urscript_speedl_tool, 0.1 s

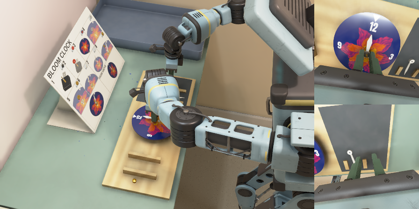R 92 1146 1203, 0 100 0, 7 0 100, 29. L 24 1160 984, 0 100 0, 25 0 97, 15. Base. Camera 2031, 2 74 67, 100 -3 0

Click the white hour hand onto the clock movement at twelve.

speedl(in_tool([0.000, 0.000, 0.000, 0.00, 0.00, 0.00]), a=5) # right
rq_move(189) # right
speedl(in_tool([0.001, 0.000, 0.018, 0.00, 0.00, 0.00]), a=5) # left
rq_move(255) # left
set_base([0.000, 0.000, 0.00])
